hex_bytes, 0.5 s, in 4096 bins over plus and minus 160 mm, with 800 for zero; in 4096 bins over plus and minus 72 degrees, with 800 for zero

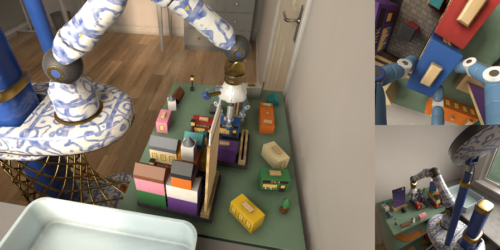R 136 566 694, 1 100 -2, 22 1 98, 48, tips 0 -38 147, 25 15 145, -25 15 146. Base. Camera 649, -1 65 76, 100 1 0

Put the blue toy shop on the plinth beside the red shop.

805803899800800800C44800800800800800800800800800800800800
